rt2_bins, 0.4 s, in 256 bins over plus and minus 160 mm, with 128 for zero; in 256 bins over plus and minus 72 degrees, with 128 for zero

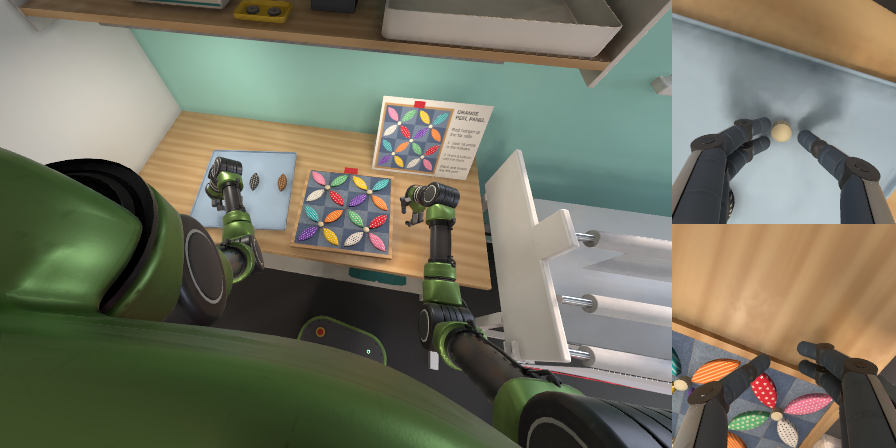R 611 -69 83, 0 0 -100, -74 -67 0, 29, tips 0 -24 145, 12 23 146, -12 23 147. L 434 606 27, 0 0 -100, -47 88 0, 29, tips 0 24 145, 12 -22 146, -12 -22 147. Base. Camera 94 24 882, 43 16 -89, 35 -94 0

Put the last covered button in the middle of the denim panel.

0 128 128 128 128 128 128 195 128 128 128 128 128 128 128 128 128 128 128 127 128 128 128 200 128 126 128 128 129 128 128 130 128 128 128 128
